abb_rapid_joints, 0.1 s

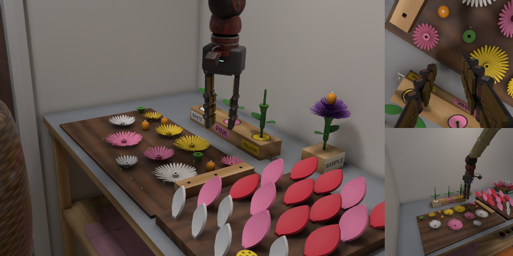R joints 18 35 28 78 0 38 -34, 647 -193 110, 0 0 -100, -28 96 0, 39. Torso joints 267. Camera -208 -734 489, 75 55 -37, 60 -80 3
MoveAbsJ [17.5,34.9,28.0,78.0,0.1,38.5,-33.9], vmax, fine, tool0;
g_MoveTo 38.6;
Set_torso [266.7];

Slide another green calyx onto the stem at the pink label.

MoveAbsJ [16.9,33.0,30.4,81.4,0.2,34.7,-42.9], vmax, fine, tool0;
